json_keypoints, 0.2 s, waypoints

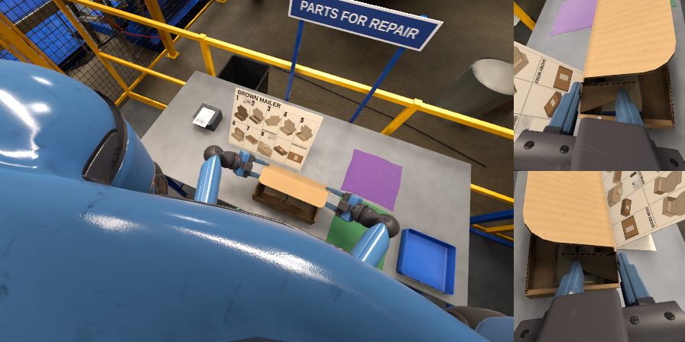R 408 -137 184, 32 77 -56, 87 1 50, 47. L 405 141 183, 33 -77 -55, -87 -1 -50, 48. Base. Camera 84 24 962, 36 17 -92, 42 -91 0
{"right": {"points": [369.9, -228.7, 251.2, 378.6, -137.0, 167.2, 436.9, -136.7, 200.4]}, "left": {"points": [366.4, 233.3, 249.4, 376.1, 141.1, 166.1, 434.8, 141.5, 199.9]}, "base": [0.0, 0.0, 0.000]}

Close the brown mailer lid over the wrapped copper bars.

{"right": {"points": [350.5, -228.4, 233.1, 367.2, -136.3, 150.9, 421.7, -136.2, 189.1]}, "left": {"points": [346.7, 232.6, 232.4, 364.6, 140.5, 150.4, 419.3, 141.0, 189.3]}, "base": [0.0, 0.1, 0.000]}
